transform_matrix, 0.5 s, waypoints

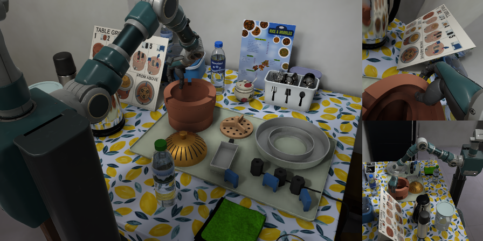R 229 -703 143, 0 -1 -100, 97 -23 0, 38, tips 15 20 124, 24 73 126, 6 73 126, -10 40 66, -22 39 59. Base. Camera -560 183 845, 53 -60 -60, -77 -63 -4
matrix: 0.228 0.974 -0.002 0.229 0.974 -0.228 -0.006 -0.703 -0.007 -0.001 -1.000 0.143; gripper: 0.038; thumb: 0.015 0.020 0.124; index: 0.024 0.073 0.126; middle: 0.006 0.073 0.126; ring: -0.010 0.040 0.066; little: -0.022 0.039 0.059
base: 0.000 0.000 0.000

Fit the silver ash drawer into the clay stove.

matrix: 0.228 0.974 -0.002 0.230 0.974 -0.228 -0.007 -0.703 -0.007 -0.001 -1.000 0.140; gripper: 0.025; thumb: 0.015 0.028 0.124; index: 0.023 0.069 0.126; middle: 0.006 0.069 0.125; ring: -0.010 0.040 0.065; little: -0.021 0.039 0.059
